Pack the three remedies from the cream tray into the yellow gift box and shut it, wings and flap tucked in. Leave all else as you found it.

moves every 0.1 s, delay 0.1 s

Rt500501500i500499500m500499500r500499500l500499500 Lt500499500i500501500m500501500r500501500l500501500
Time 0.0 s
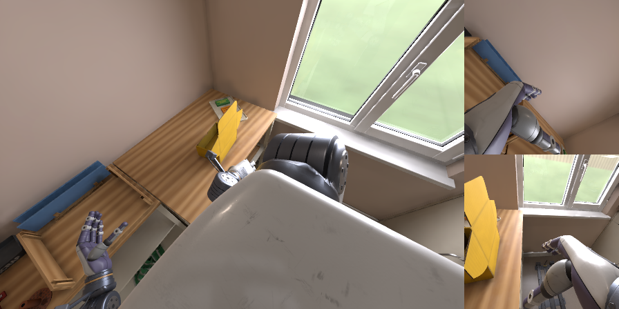C554 R503640334480587546585492552096t515488623i521606624m504606625r487607622l472604602e566625276 L402628280526485595596499473096t515512623i521394624m504394625r487393622l472396602e444626154 E444554

R503503504502497501500t500512501i500488501m500488500r500488500l500491505e509494495 L499504502495501504500t500489501i500512501m500512500r500512500l500509505
R509509510504493502500t500511501i500487501l500492504e523485488 L499511506486503510500i500513501l500508504
R516512516507489503500t500508501i500494501m500488500r500489500e540473490 L499517509478506516500t500485501i500513501m500512500r500512500
R519513518509486503500t500505500i500497500m500495500l501496502e550462501 L499518509474509520500t500487500i500512500m500512500r500512500l501510504
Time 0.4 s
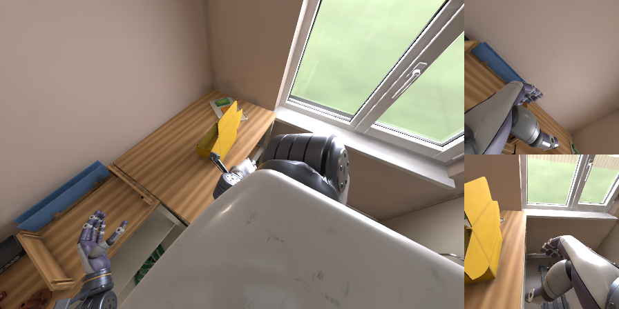C554 R505642337476585547582492557082t515498624i521594625m504596625r487596622l472596607e570623273 L402631282530499596595504471081t515502624i521406625m504405625r487404622l472404607e442625154 E444554

R522511519512483503500t500505501i500498500m500499500e556452511 L498517508472511522500t500487500i500511500m500512500r500512500l500513502
R522509518515481502500t500513501i500493500m500499500 L497514507473513523500t500488500i500510500m500512500r500512500l500513501
R521505515516479500500t500504500i500499500m500498500 L498511506475515523500t500488500i500511500m500512500r500512500l500510500
R520502512516478498500t500509500i500497501m500496500 L499508504476517523500t500490500i500511500m500512500r500512500l500508499
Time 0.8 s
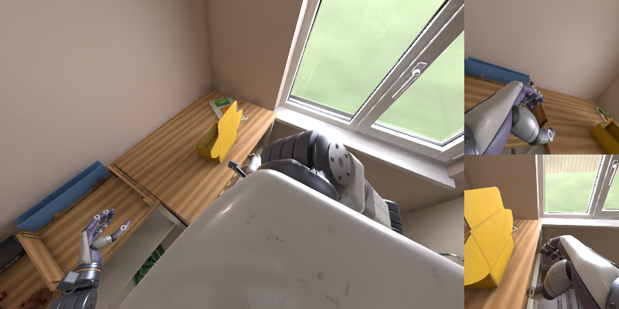C554 R513646345461575554566482573070t515507625i521590626m504592625r488593622l473594607e591605276 L401639285538543582586518451053t515487624i521419626m504419625r488418622l473420609e424617153 E444554

R516500508515480498500t500494499i500502500m500500499 L500507503478517521500t500497500i500503500m500501500r500506500l500504500
R512500505513482497500m500501500 L500504503482517519500t501483497i500509498m500505499r500504500l500504500
R508499503511484497500e507483478 L501503503485517517500t500498499i500503499m500502499
R507499503511484496500e493499433 L501502504486518516500t501486497i500510498m500507499
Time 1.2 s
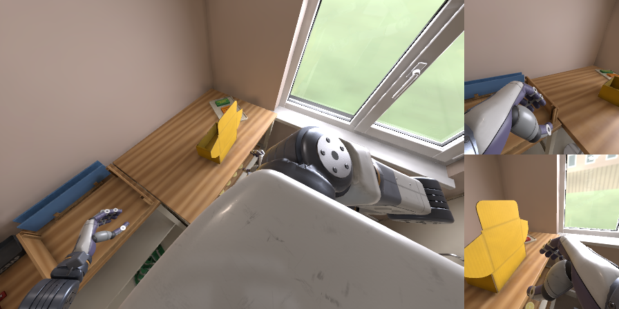C554 R518646348448565555543465583073t515504624i521591626m504591625r488593622l473594607e602588282 L401643285537574556565523428031t515474624i521430625m504426625r488427622l473425609e402600158 E444554

R508500501511483495500e483507420 L501501503486520517500t499506501i500498501m500501500
R507502498510481493500t500499500e484505444 L501500503485522517500i500497501m500500501
R502505498509479491500e492501475 L501501505485525518500
R498509500508478489500e499500496 L502501509485529518500t500503501
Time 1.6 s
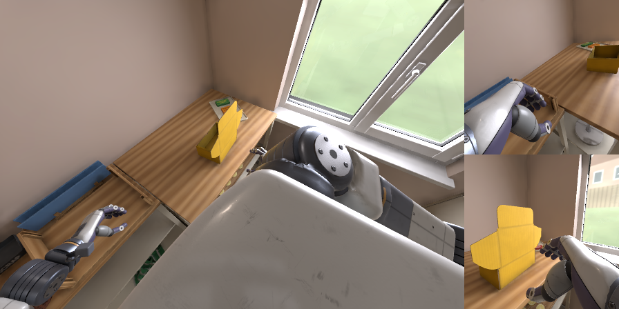C554 R520646349439562549518450585075t515502624i521592626m504592625r488593622l473594607e599588260 L402645286529591530537518409032t515476624i521430625m504429625r488428622l473426609e388583170 E444554

R493511501507478487500e504499512 L501502509485531518500e481444553
R486511499506480486500e504502516 L500502507486532516500e490455551
R478510498504483483500e496511507 L500503505487533514500e497474544
R473508498503487482500e484524492 L499503504488533512500
